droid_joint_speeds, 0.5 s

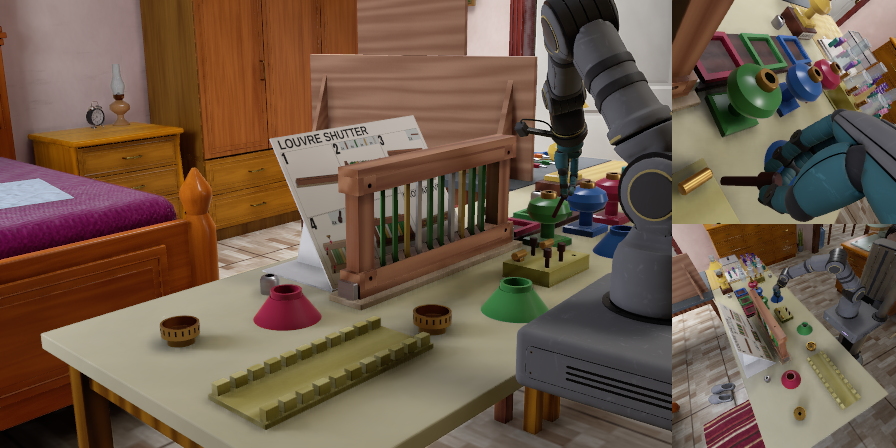R joints 4 31 -51 102 11 29 25, 376 -380 154, -3 5 -100, 22 -97 -6, 8, tips 12 29 104, 20 50 106, 5 49 105. Torso joints 521. Base. Camera -262 1008 479, 64 -72 -25, -75 -66 -3

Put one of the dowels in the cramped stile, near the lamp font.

[0.50, -0.09, 0.42, 0.00, 0.60, -0.10, -0.13, 1.00, 0.000, 0.000, 0.000, 0.000, 0.000, 0.000, 0.000, 0.000, 0.000, 0.000, 0.000, 0.000, 0.000]
